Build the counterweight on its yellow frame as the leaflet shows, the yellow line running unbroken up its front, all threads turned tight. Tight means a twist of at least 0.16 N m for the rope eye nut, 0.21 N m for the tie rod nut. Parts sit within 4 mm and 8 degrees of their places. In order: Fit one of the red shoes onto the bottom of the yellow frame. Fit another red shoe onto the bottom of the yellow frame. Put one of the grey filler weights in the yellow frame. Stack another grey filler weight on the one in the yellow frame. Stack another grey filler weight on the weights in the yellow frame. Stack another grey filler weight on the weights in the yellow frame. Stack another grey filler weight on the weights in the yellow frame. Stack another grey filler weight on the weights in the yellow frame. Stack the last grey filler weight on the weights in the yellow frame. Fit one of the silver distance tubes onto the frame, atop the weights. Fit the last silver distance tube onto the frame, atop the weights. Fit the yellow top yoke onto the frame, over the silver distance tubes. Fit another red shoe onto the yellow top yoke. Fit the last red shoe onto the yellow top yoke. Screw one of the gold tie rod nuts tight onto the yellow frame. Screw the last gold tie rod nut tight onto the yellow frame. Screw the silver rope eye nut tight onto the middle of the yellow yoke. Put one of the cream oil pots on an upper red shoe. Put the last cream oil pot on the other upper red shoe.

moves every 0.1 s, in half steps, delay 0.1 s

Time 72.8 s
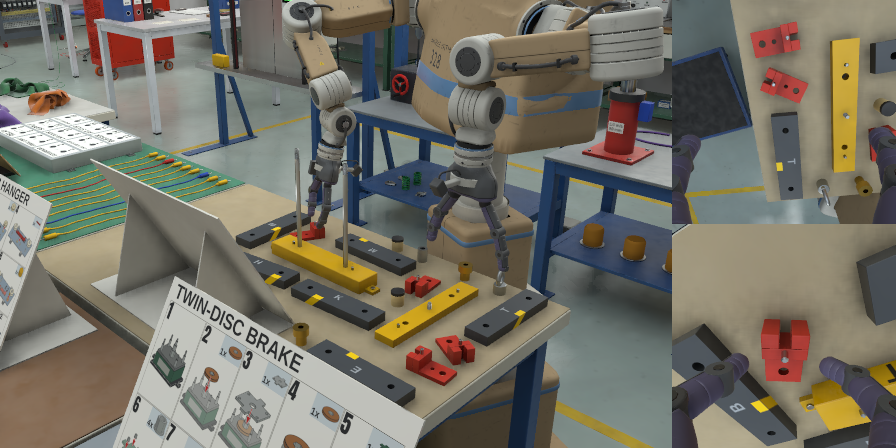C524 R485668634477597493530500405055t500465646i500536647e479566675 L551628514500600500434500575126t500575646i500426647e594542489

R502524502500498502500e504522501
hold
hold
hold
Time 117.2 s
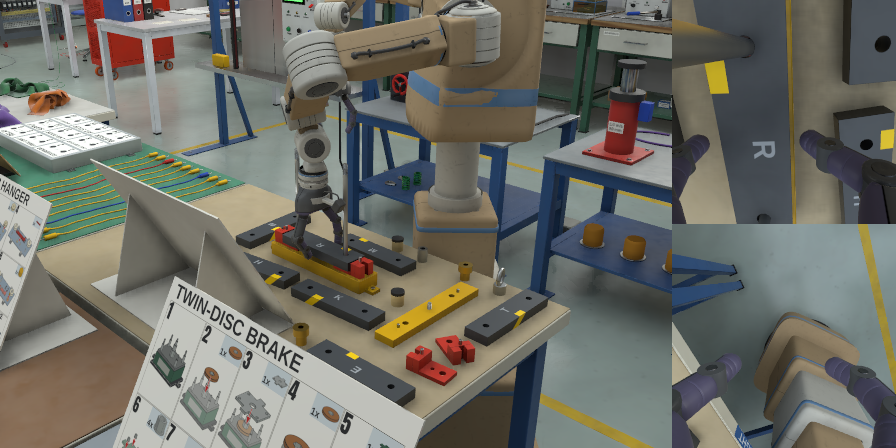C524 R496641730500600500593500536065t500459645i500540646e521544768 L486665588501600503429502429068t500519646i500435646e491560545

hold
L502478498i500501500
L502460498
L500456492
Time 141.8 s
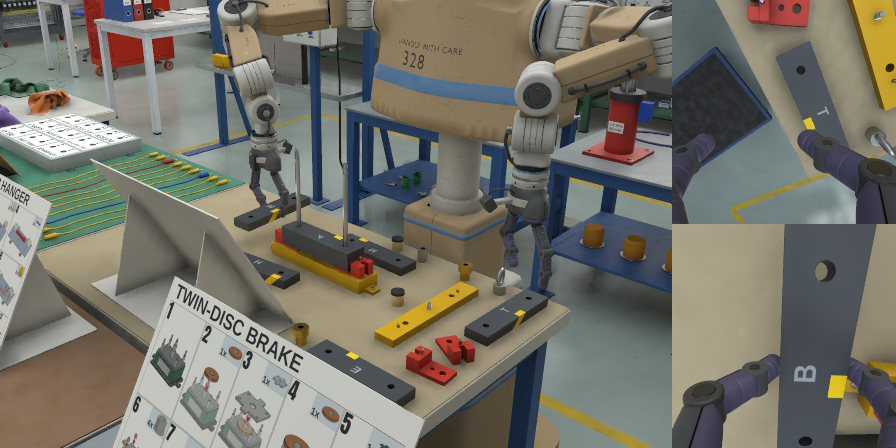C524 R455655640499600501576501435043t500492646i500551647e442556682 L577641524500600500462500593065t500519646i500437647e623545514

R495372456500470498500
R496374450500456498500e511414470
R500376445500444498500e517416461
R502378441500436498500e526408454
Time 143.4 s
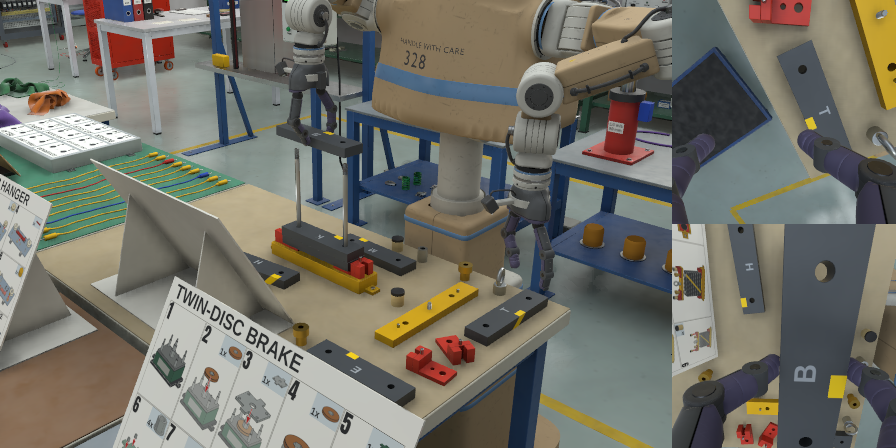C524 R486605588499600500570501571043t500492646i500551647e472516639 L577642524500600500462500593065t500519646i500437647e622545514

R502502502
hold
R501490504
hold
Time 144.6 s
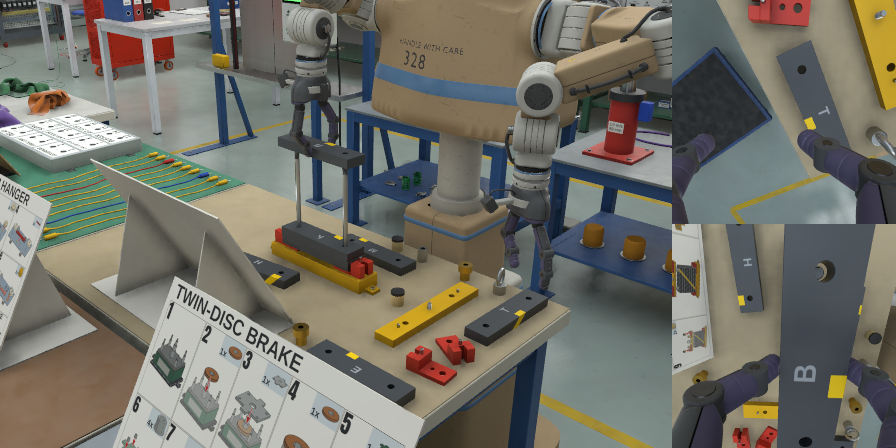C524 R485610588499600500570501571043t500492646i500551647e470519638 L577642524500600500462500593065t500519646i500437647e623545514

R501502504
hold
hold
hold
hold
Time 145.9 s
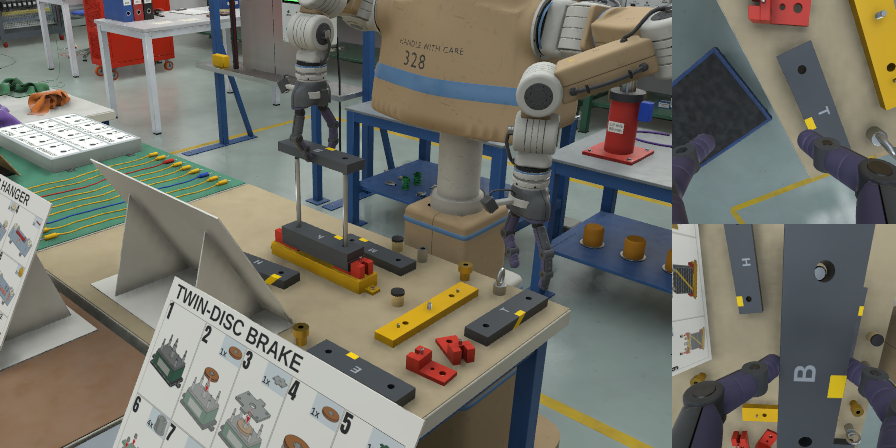C524 R485612589499600500570501571043t500491646i500551647e469521637 L577642524500600500462500593065t500519646i500437647e623545514

R499562504
R499572504
R501578504
R501574504
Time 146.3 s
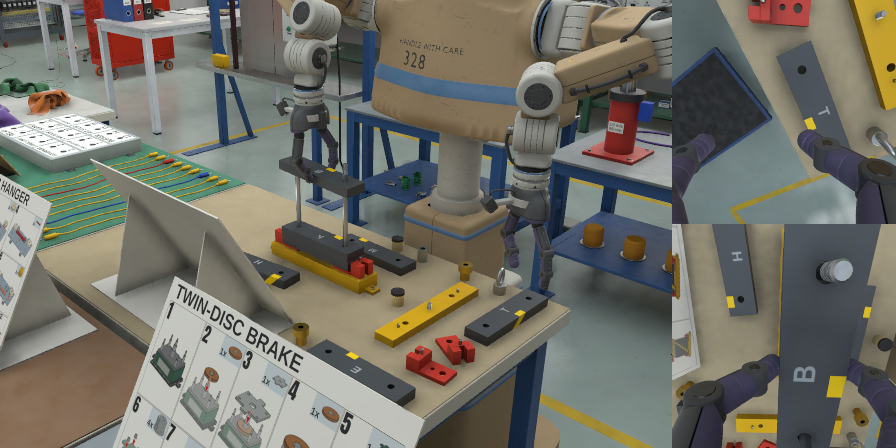C524 R485628588502600500570498571043t500491646i500551647e467533633 L577642524500600500462500593065t500519646i500437647e623545514

R501574504
R501574504
R501562504
R501546504
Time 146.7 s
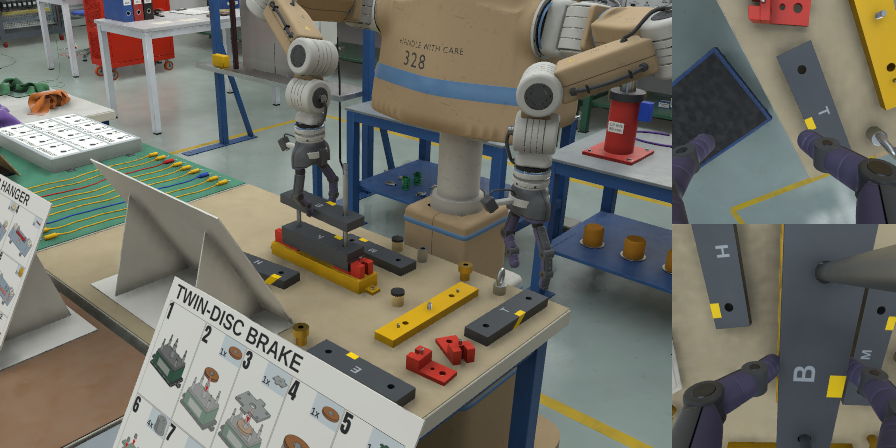C524 R486646588502600500570498571043t500491646i500551647e467545630 L577642524500600500462500593065t500519646i500437647e623545514

R499528504
R501514504
R501508504
R501502504
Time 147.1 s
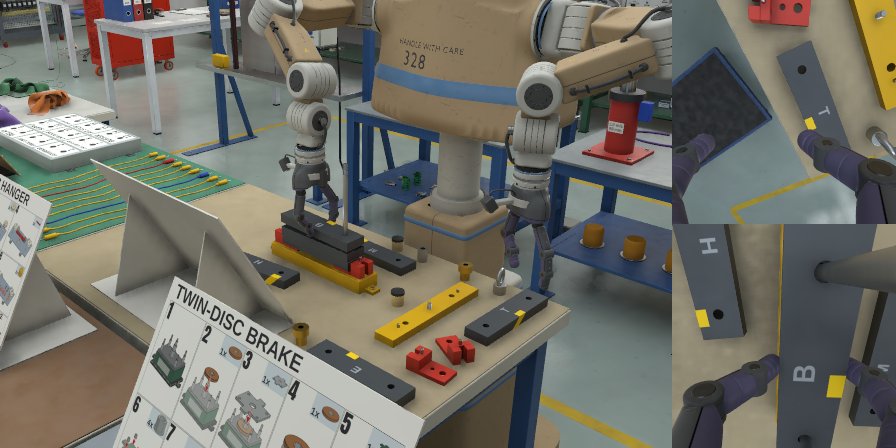C524 R486653589502600500570499571043t500491646i500551647e468550629 L577642524500600500462500593065t500519646i500437647e623545514

R500496502
hold
hold
hold
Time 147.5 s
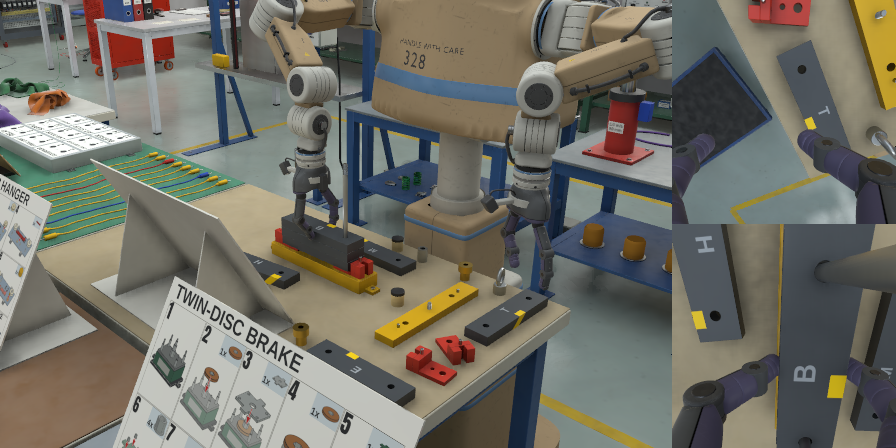C524 R485654589502600500570499571043t500491646i500551647e468550629 L577642524500600500462500593065t500519646i500437647e623545514

Rt500494499i500514500
Rt500489497i500519499
Rt500491496i500521497
R501504506500500500500t500489499i500512497
Rt500496502i500499500
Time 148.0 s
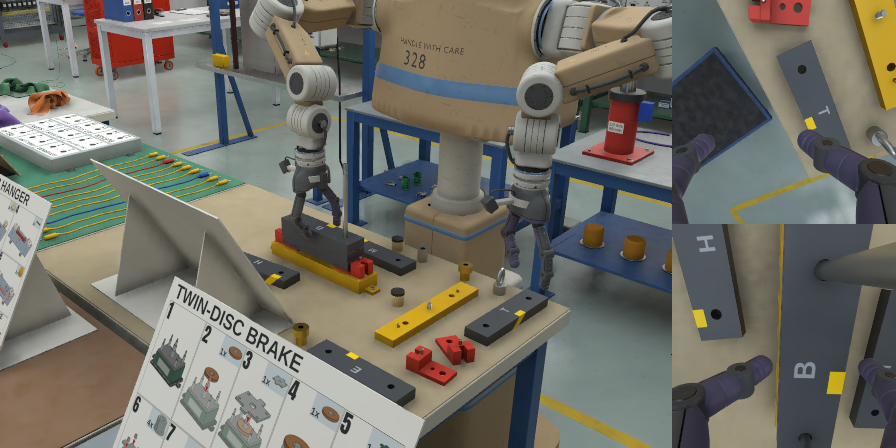C524 R486654588502600500570499571073t500481643i500570645e468550629 L577642524500600500462500593065t500519646i500437647e622545514

Rt500500503i500493501
hold
Ri500495501
Rt500501501
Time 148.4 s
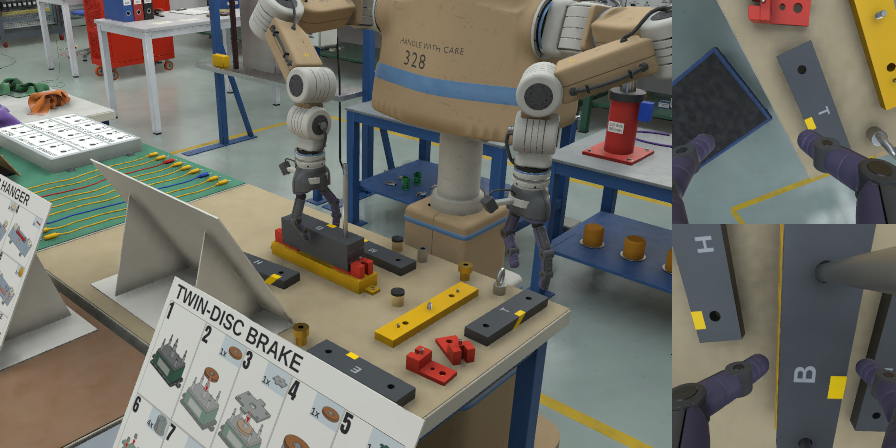C524 R485655589502600500570499571066t500481646i500563647e468551629 L577642524500600500462500593065t500519646i500437647e622545514

hold
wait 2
R502474502e500480500 L500480502
R501450504e497460505 L501464504
R496430507e496446511 L501464506
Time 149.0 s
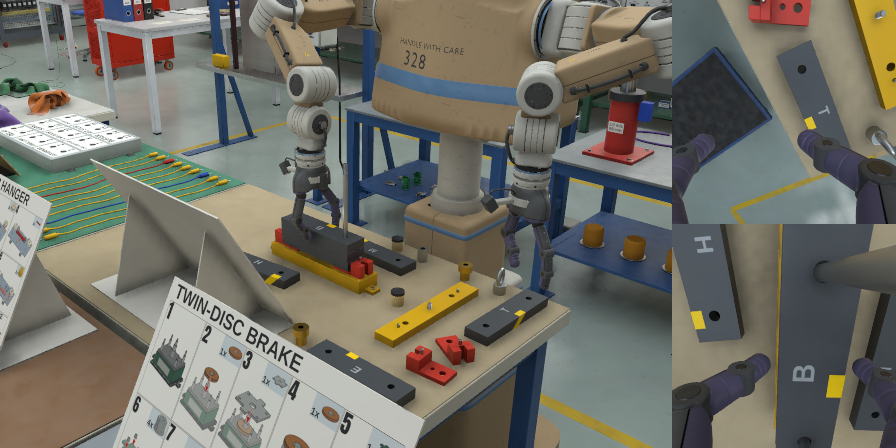C524 R486651588502600500570499571065t500481646i500562647e467546630 L577639524500600500462500593065t500519646i500437647e623543514

R491420512e489442520 L498478510
R478408528 L495504522500496500500
R462404543 L492530537500490500500
R445416566502500500500 L490554555500472500500
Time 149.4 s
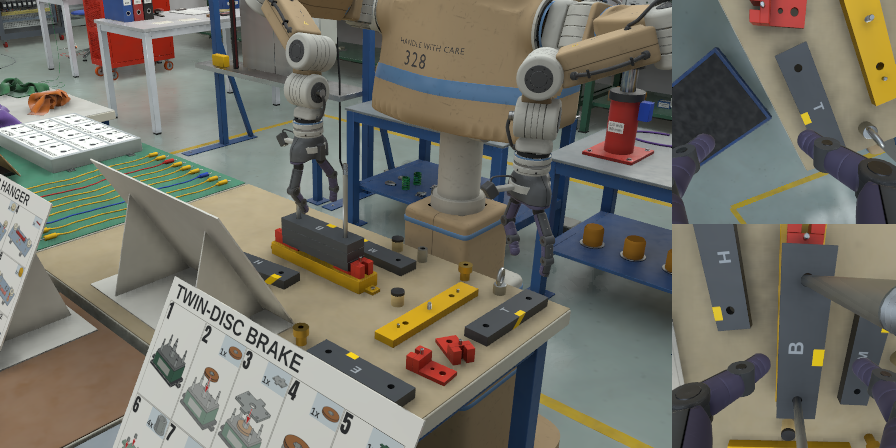C524 R482634592501600500570499571064t500481646i500562647e463533638 L577638527499600500461500592065t500519646i500437647e621544514

R435442582 L488566565500456500500
R433472594502500502500 L488570563500452500500
R433500602 L491566553500460500500
R440524606 L497556534500476500500
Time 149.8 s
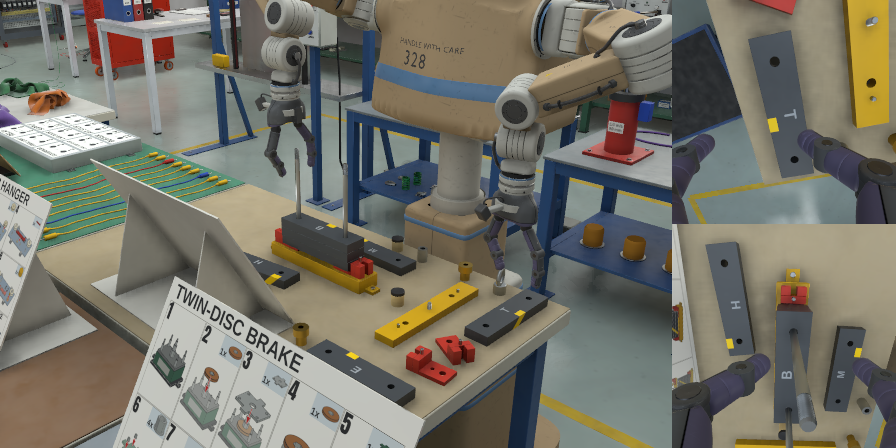C524 R469625609500600499570500571064t500481646i500562647e452527657 L574652539500600500436500577065t500519646i500437647e609554513

R450538608 L500544518
R459544606e462546592 L500522508500498502500
R463546605e466560599 L501506504
R469542596e478558593 L502498502
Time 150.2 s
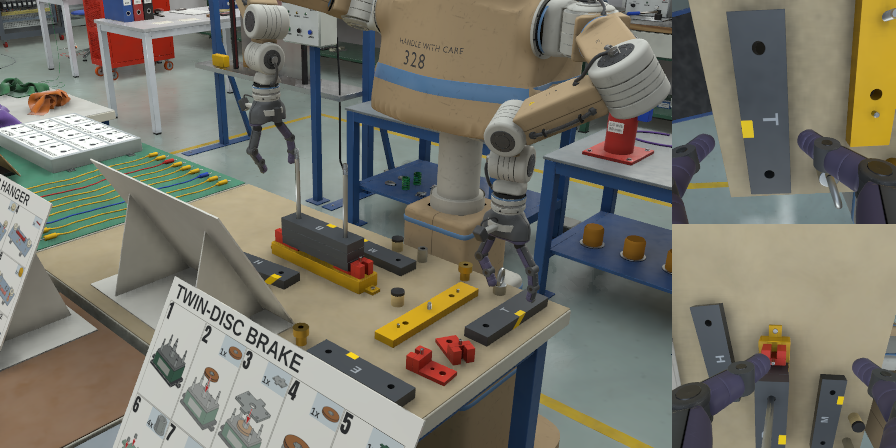C524 R459633631501600500570500571064t500481646i500562647e444536678 L574660542500600500430500572065t500519646i500437647e607559514

R474536584e489552581
R483528558
R491522533
R497512514
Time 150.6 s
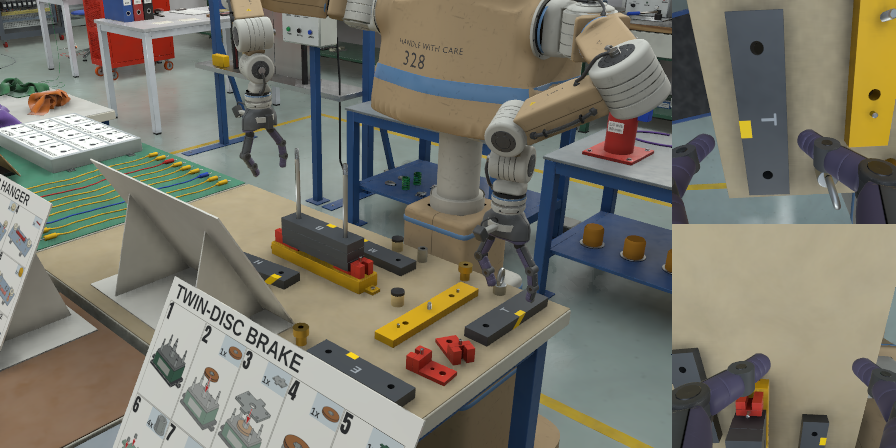C524 R454641646501600500570499571064t500481646i500562647e443544691 L574660542500600500430500572065t500519646i500437647e607559514

hold
hold
hold
hold
hold
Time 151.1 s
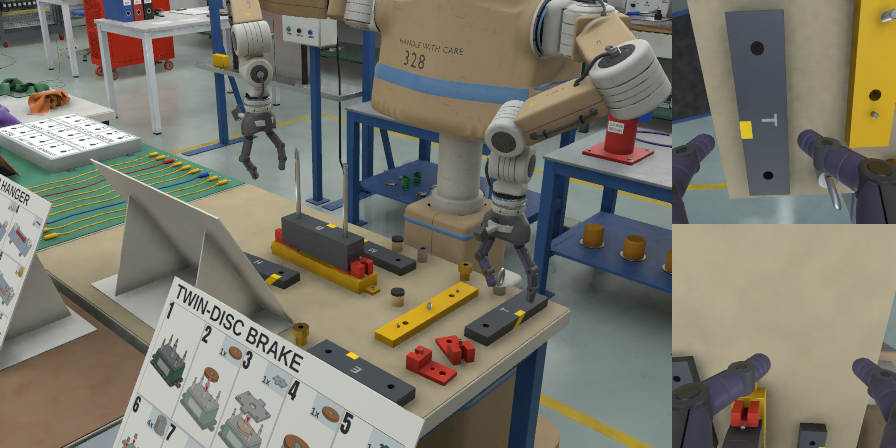C524 R453642647500600500570500571064t500481646i500562647e443544692 L574660542500600500430500572065t500519646i500437647e607559514

R502498498 L504498501
hold
R504496499
hold
hold
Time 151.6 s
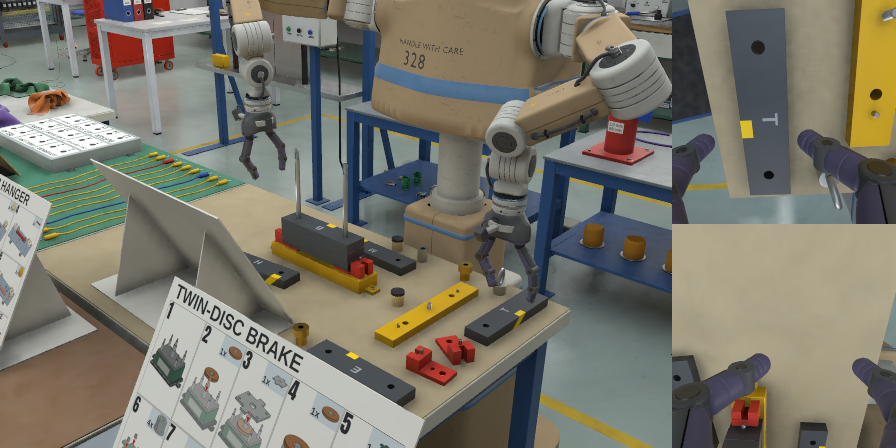C524 R453642647500600500570500571064t500481646i500562647e442544691 L574660542500600500430500572065t500519646i500437647e608559514

L502522500
L502544500e487526505
L500550500e487530505
L500542502e497534505
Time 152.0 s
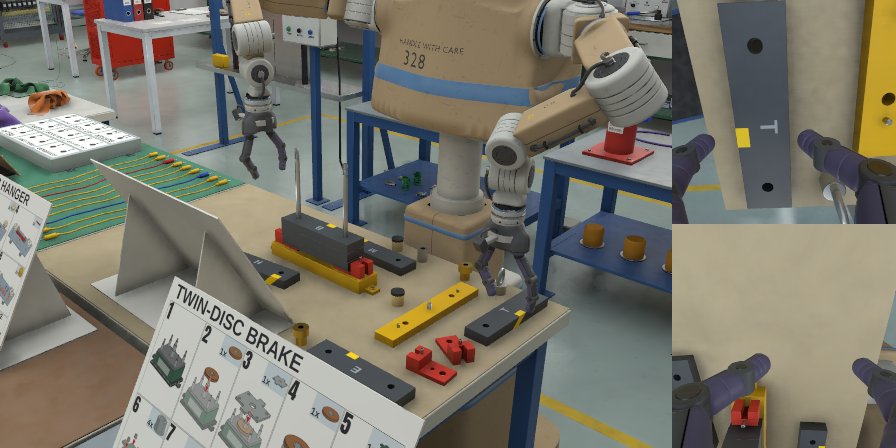C524 R453642647500600500570500571064t500481646i500562647e442544691 L574668542500600500430500572065t500519646i500437647e606564514

L502534502e505538507
L502524500e503528507
L502514500498500502500e503516503
hold
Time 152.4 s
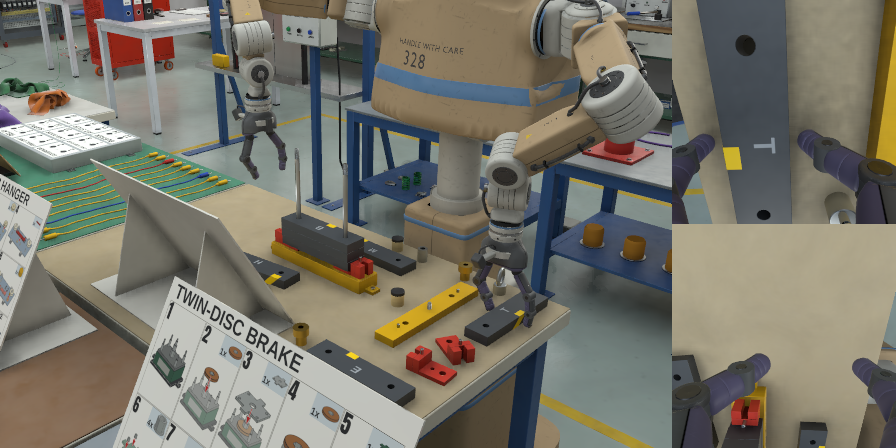C524 R453642647500600500570500571064t500481646i500562647e442544691 L574674542500600500430500572065t500519646i500437647e606570515

hold
hold
Lt500495500i500504500
hold
Lt500495500i500504500
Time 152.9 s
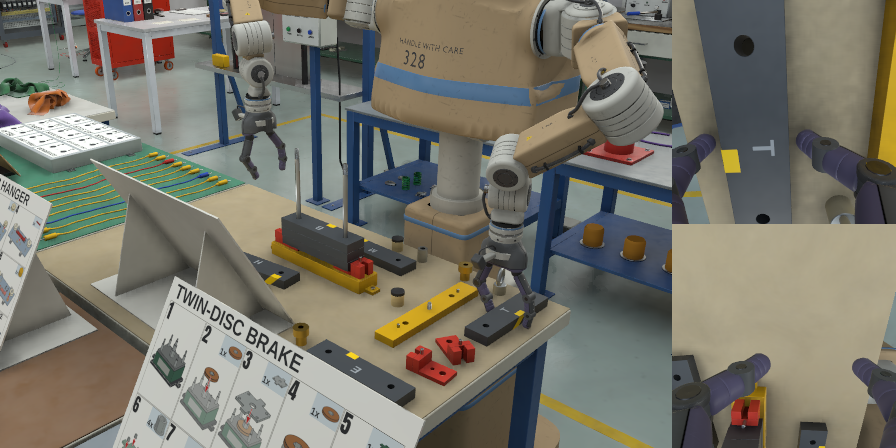C524 R453642647500600500570500571064t500481646i500562647e442544691 L574674542500600499430500572059t500515646i500440647e607570515

Lt500495500i500504500
Lt500495500i500504500
Lt500495500i500504500
Lt500500499i500504500
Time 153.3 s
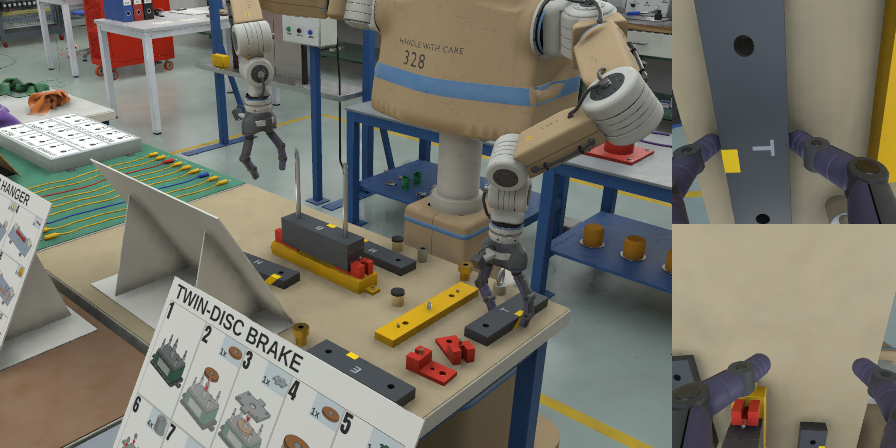C524 R453642647500600500570500571064t500481646i500562647e442544691 L574674542500600500430500572050t500511647i500444647e607570515

Li500504500
R502498500 Li500504500
Li500505500
Lt500495498i500508500
Lt500484493i500526499
Lt500475486i500543493
Lt500473484i500548490
L502496500t500472484i500549489
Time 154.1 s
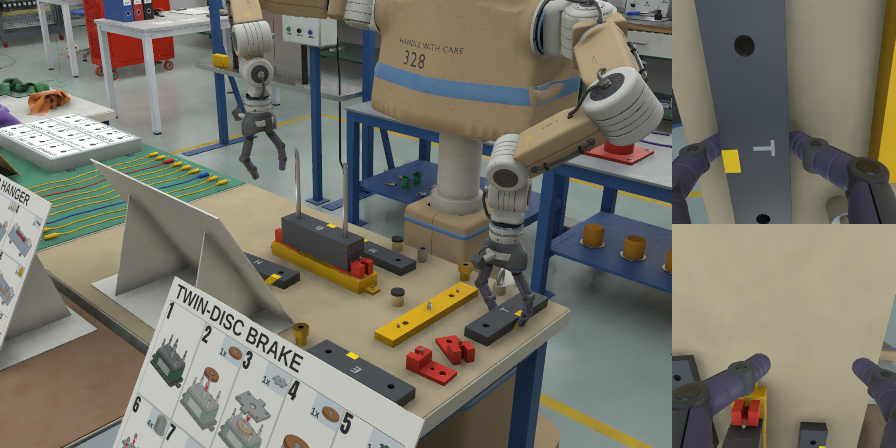C524 R453642647500600500570500571064t500481646i500562647e442544691 L574674542500600499430500572043t500509645i500450647e607570516

Lt500473484
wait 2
L502482500
L502462500500498500500
L498436502500488500500
L495406503500472500500
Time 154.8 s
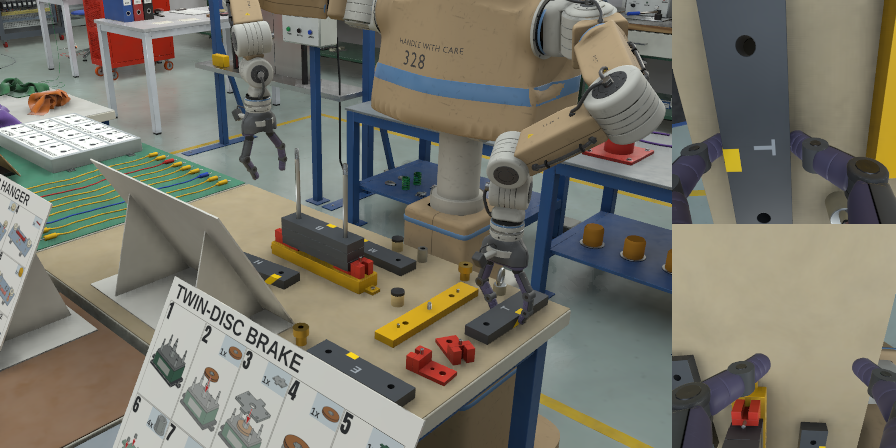C524 R453642646500600500570500571064t500481646i500562647e442544691 L574670542500600500429500571043t500510645i500450647e608566515

L489402502498454498500
L485408501498438498500
L479420504498430498500
L479426504498426498500
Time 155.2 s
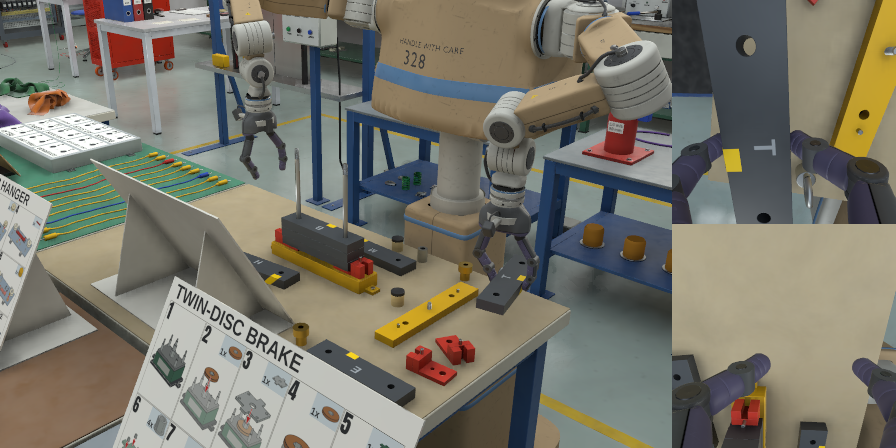C524 R453642647500600500570500571064t500481646i500562647e442544691 L571653542499600500408499540043t500510645i500450647e608556513

Re501500496 L479432504500428498500e475460503
L477432503500428498500e476440505
L479438504500428498500e474434509
L479440504498428498500
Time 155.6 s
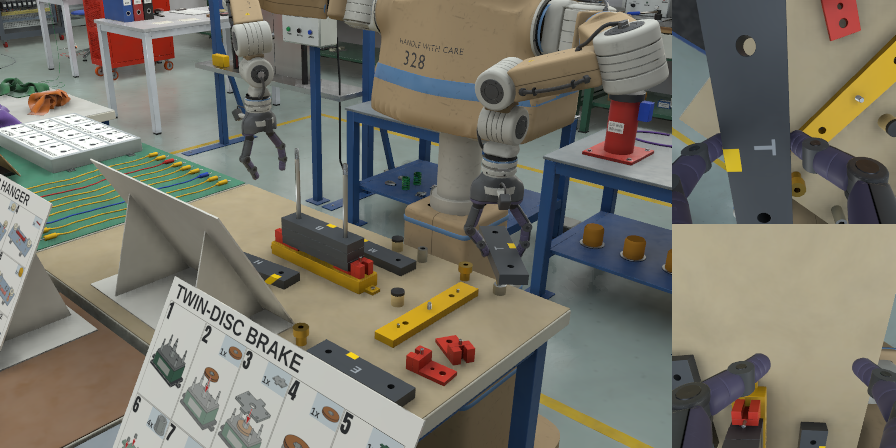C524 R453642647500600500570500571064t500481646i500562647e442544691 L567642543500600501400500494043t500510645i500450647e605549514

L478440506498426498500e477450511
L476440505500426498500e478450516
L476438505500428498500e483452515
L476436505500426498500e484456515
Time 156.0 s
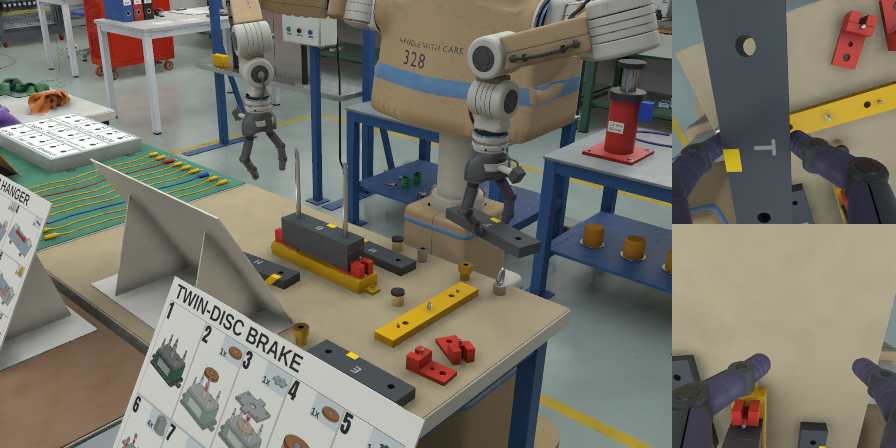C524 R453642647500600500570500571064t500481646i500562647e442544691 L562630543500600500421500439043t500510645i500450647e601536516

L476434505502426498500e488446520
L476432505502428498500e489446522
L474426505502428498500e491450523
L476424505503430497500e493448525
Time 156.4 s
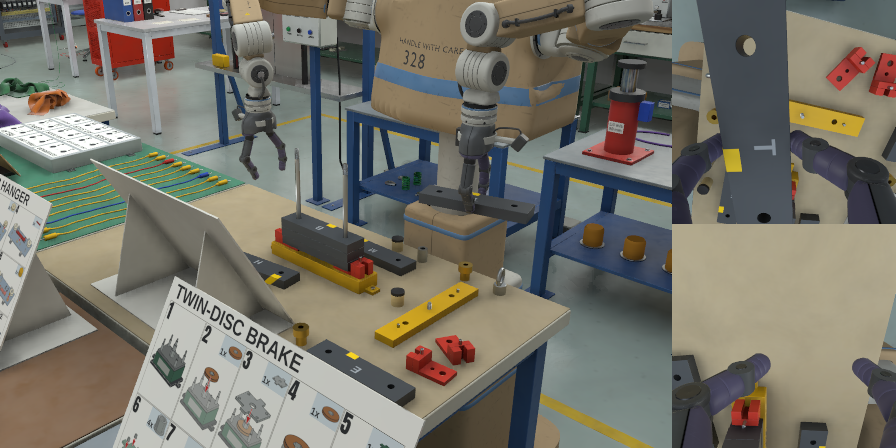C524 R453642647500600500570500571064t500481646i500562647e442544691 L557618544500600500463500407043t500510645i500450647e599526520

L478424506502436498500e496442530
L483432504500450498500e496452526
L489454502500470498500e495474515
L496476501e497492505
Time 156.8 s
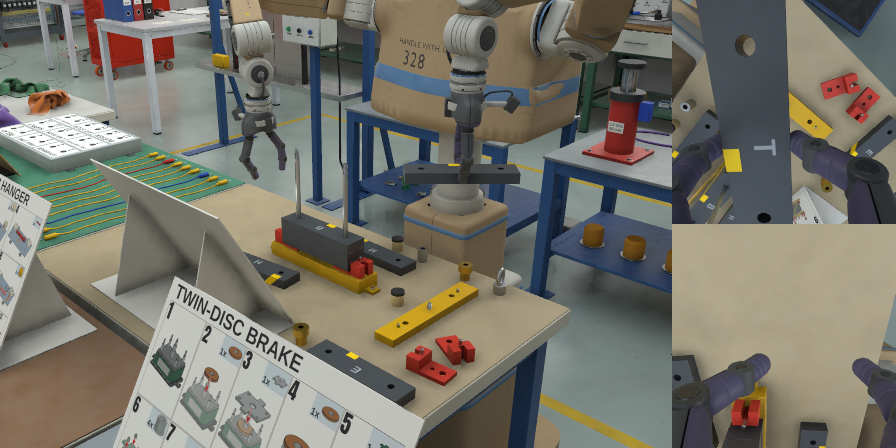C524 R453642647500600500570500571064t500481646i500562647e442544691 L552605544501600500504500400043t500510645i500450647e599517525

L500488502502498500500e498500502
Le500500500
L502490502e500498502
Le500498502
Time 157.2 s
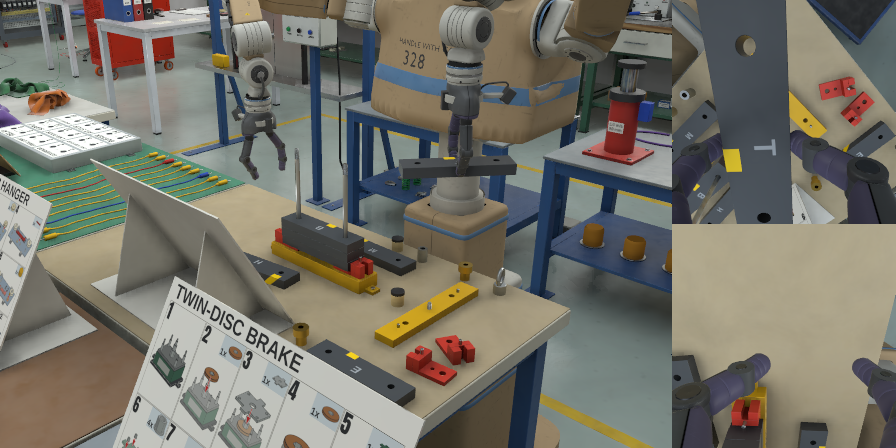C524 R453642647500600500570500571064t500481646i500562647e442544691 L551604544501600500506500400043t500510645i500450647e598517525

hold
hold
B500500495
B500500485
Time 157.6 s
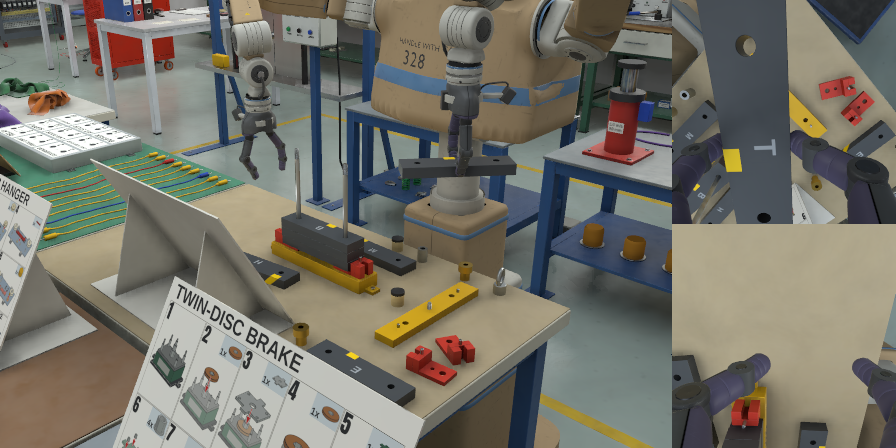C524 R453642647500600500571500571064t500481646i500562647e443544692 L551604544501600500506500400043t500510645i500450647e598517525

B500500474
B500500464
B500500453
L502492502 B500500444
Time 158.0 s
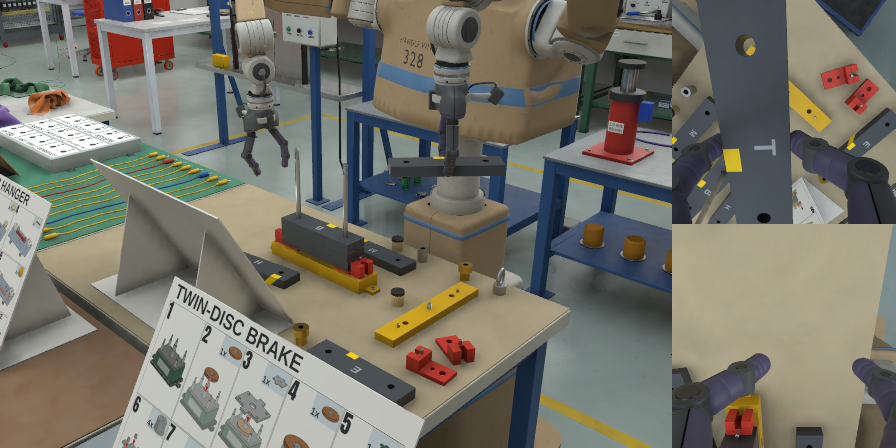C524 R454642656500600500576500565064t500481646i500562647e449544704 L543604546501600500497500400043t500510645i500450647e586517523

B500500435
L503490503504500501500 B501500429
B501500424
B500500421
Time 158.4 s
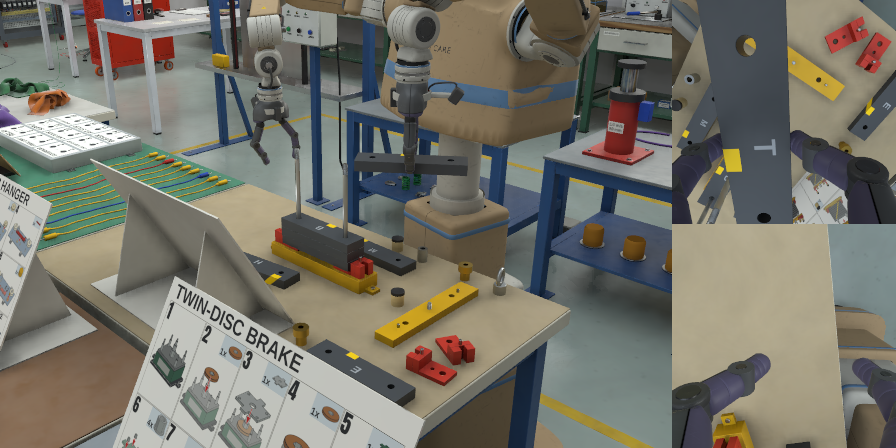C524 R460642678500600500587500549064t500481646i500562647e464544727 L526604553501600501478501402043t500510645i500450647e562517521

B500500419
B500500417
B500500418
L502490500 B500500424
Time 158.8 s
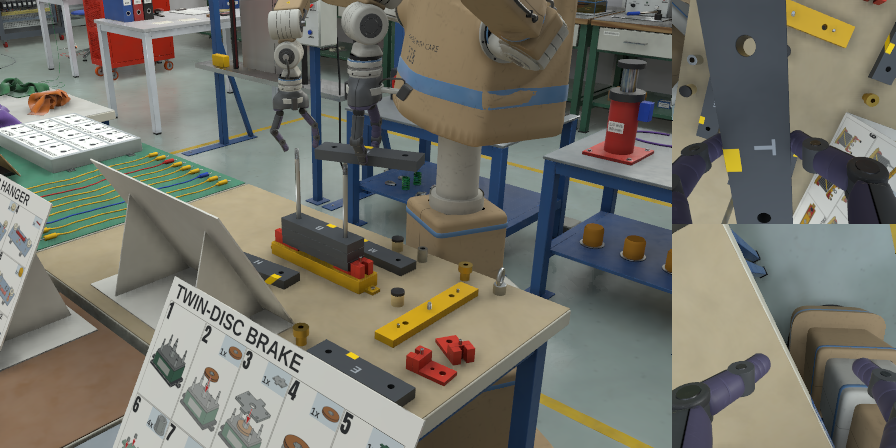C524 R472642703500600500596500527064t500481646i500562647e488544749 L506604565501600500456501410043t500510645i500450647e534517526

B500500428
B500500433
B501500440
B501500449
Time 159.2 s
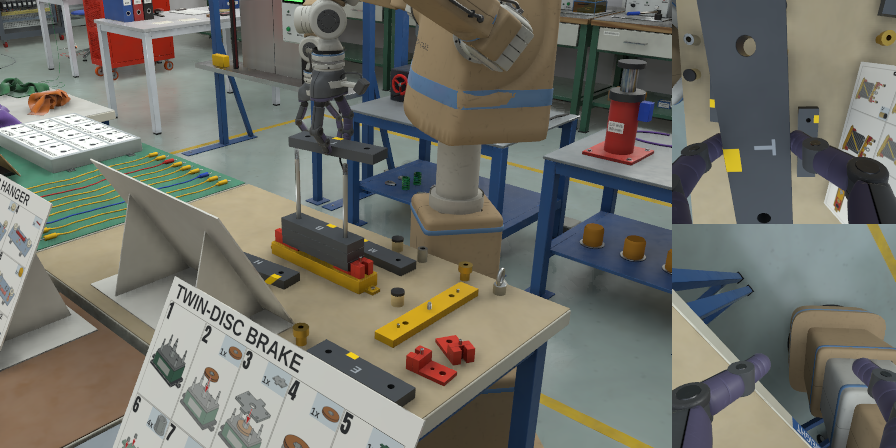C524 R487642721500600500600500506064t500481646i500562647e511544763 L492604579501600500438501421043t500510645i500450647e512517534

B500500458
B500500469
B500501480
B500501491
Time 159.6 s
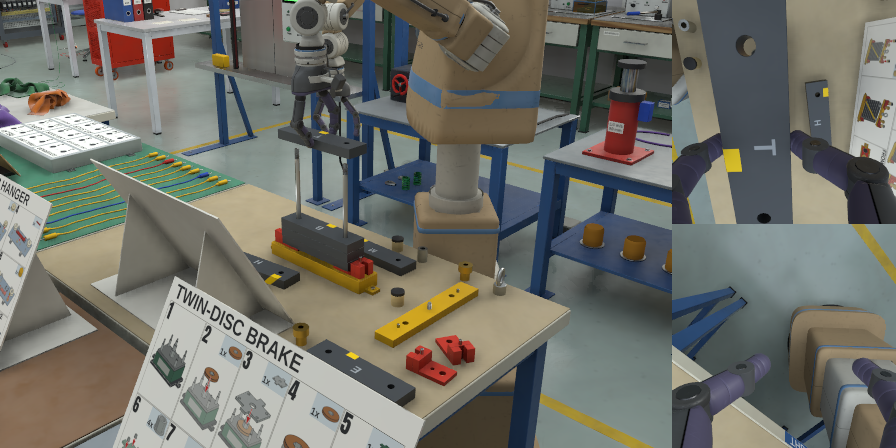C524 R497642730500600500600500495064t500481646i500562647e523544768 L486604589501600500430501429043t500510645i500450647e502517540

hold
hold
hold
hold
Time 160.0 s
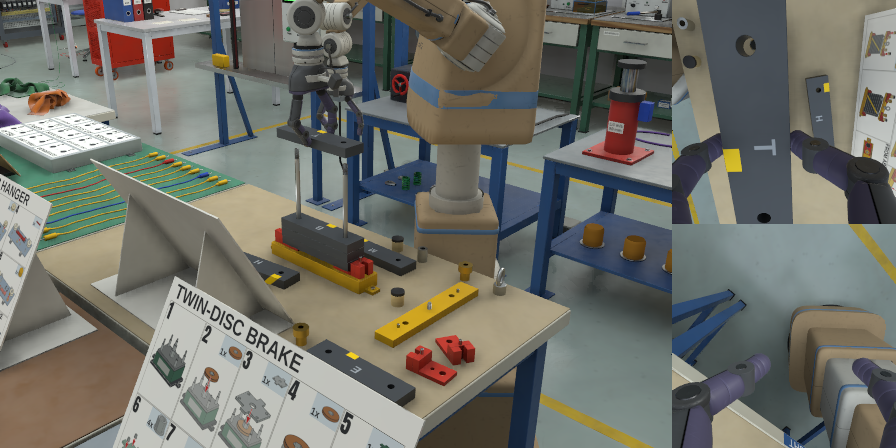C524 R497642730500600500600500494064t500481646i500562647e524544768 L485604589501600500429501430043t500510645i500450647e502517540

L506496499
L509504498502498498500
L507506497
L505504497
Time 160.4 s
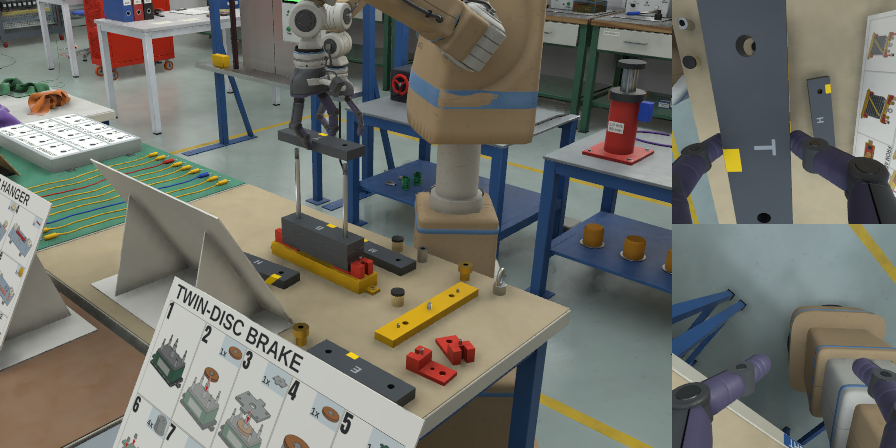C524 R497642730500600500600500494064t500481646i500562647e524544768 L486607589502600500430501429043t500510645i500450647e501518540

L502502498
L502502500
L502498500500500500500
hold
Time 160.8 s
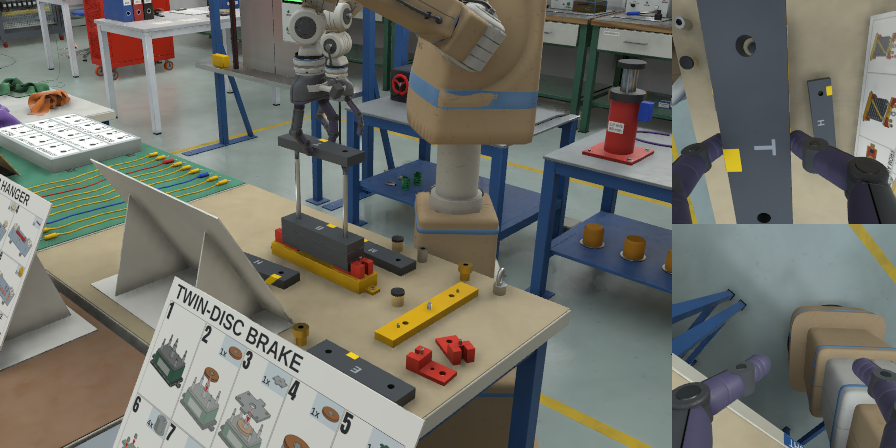C524 R497642730500600500600500494064t500481646i500562647e524544768 L486609588501600500430501429043t500510645i500450647e500520540

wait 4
L504488501
hold
L504490501
hold
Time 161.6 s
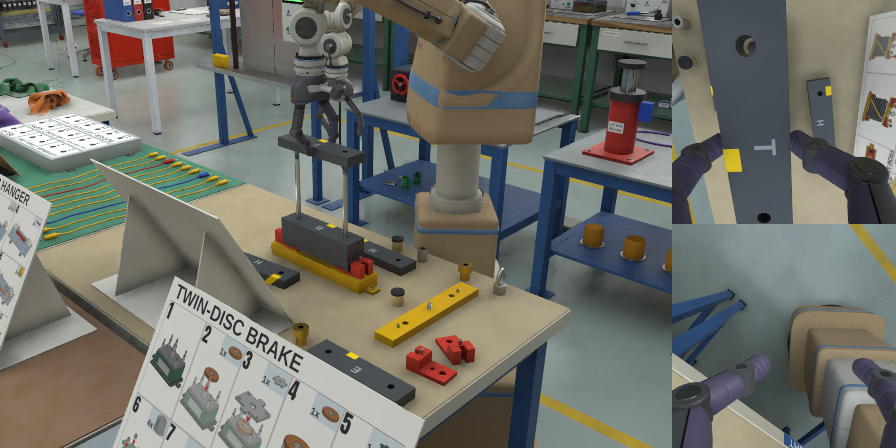C524 R497642730500600500600500494064t500481646i500562647e524544768 L486609589501600500430501429043t500510645i500450647e500520540

L502490500
L502490500
L502494500
L504500499
L504504499
L504504499
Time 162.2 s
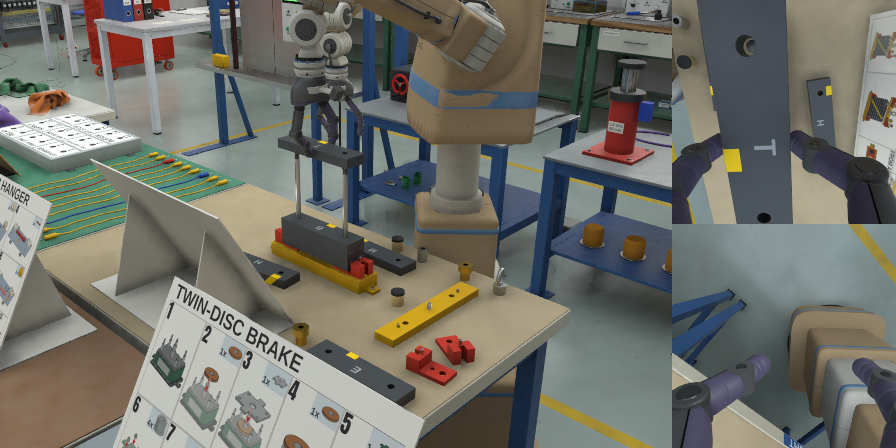C524 R497642730500600500600500494064t500481646i500562647e524544768 L486611589501600500430501429043t500510645i500450647e499521540

L502498500
hold
hold
hold
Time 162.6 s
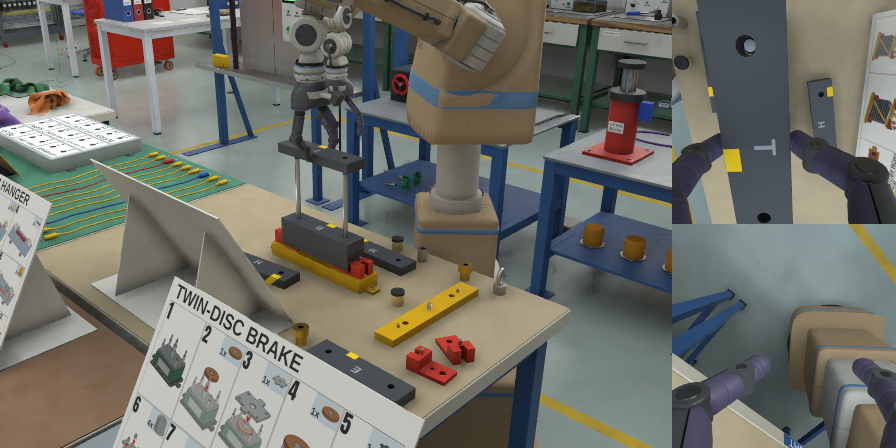C524 R497642730500600500600500494064t500481646i500562647e524544768 L486612589501600500430501429043t500510645i500450647e499522541

L504516499502500498500
L504544499
L503568497
L502576498e475556513
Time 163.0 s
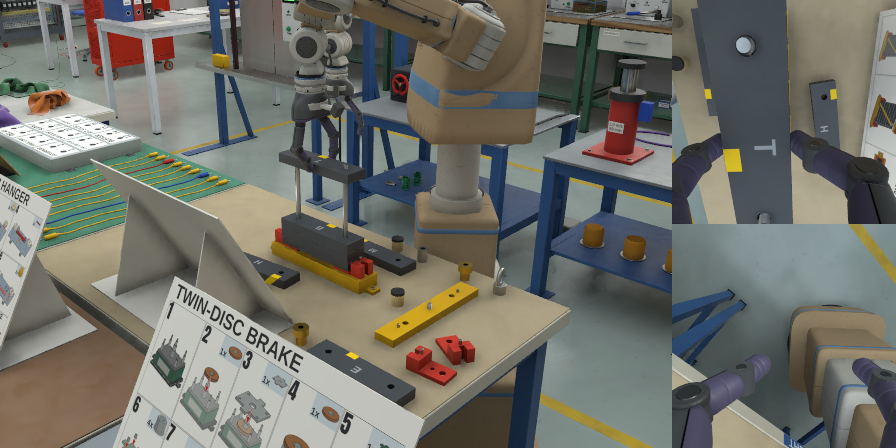C524 R497642730500600500600500494064t500481646i500562647e524544768 L486622589502600500430501429043t500510645i500450647e496528541

L504582499e476558515
L504580501e480558518
L502574498e484556515
L502560498e490546510
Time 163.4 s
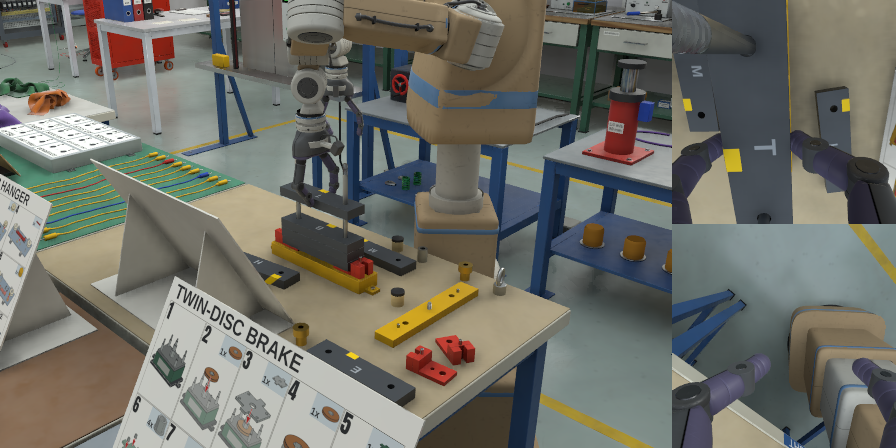C524 R497642730500600500600500494064t500481646i500562647e524544768 L486641589502600500430501429043t500510645i500450647e491541544

L504538499
L504522499
L502510500
L502504498
